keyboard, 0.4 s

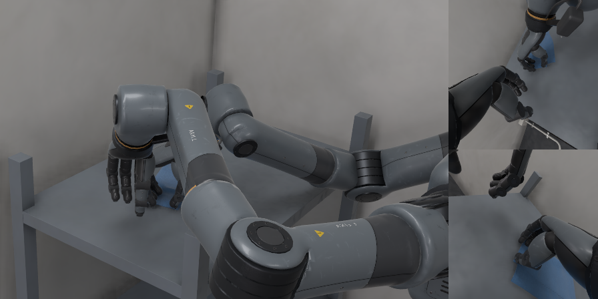R -66 695 1223, 0 100 0, -98 0 20, 25, tips 17 28 123, 25 67 124, 6 71 124, -14 66 121. L -103 625 1092, 2 100 -8, 28 -8 -96, 36, tips 17 -21 124, 26 -73 124, 6 -73 125, -15 -73 121. Camera 1912, 3 43 90, 100 -7 0

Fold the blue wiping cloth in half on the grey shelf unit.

R> x8 thumb 0 2 -1 index 0 -3 -1 middle 0 -2 0 ring 0 -2 0
